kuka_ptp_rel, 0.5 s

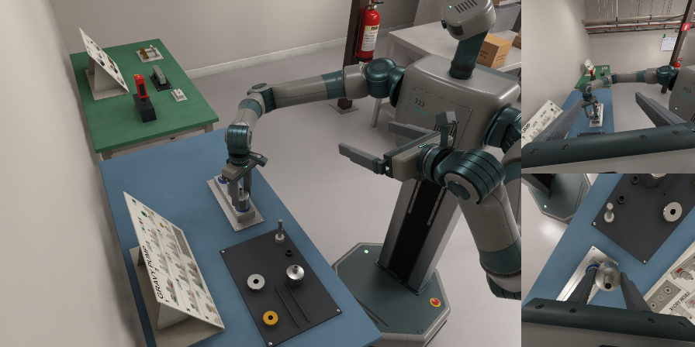R joints 63 52 -60 99 -105 101 -61, 610 -364 140, 1 0 -100, 98 21 1, 55. L joints 74 24 -24 95 -60 88 -20, 547 37 577, -24 -92 -31, -97 22 9, 128. Torso joints 800. Base. Camera 1185 405 1076, -50 -57 -65, -75 66 -1

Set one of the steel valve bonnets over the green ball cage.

R: PTP_REL {A1 -1.46, A2 5.15, A3 0.36, A4 3.14, A5 1.38, A6 -1.75, A7 -9.59}
R: GRIP(45.0)
L: PTP_REL {A1 -0.01, A2 -0.01, A3 0.00, A4 -0.12, A5 0.00, A6 0.05, A7 -0.10}
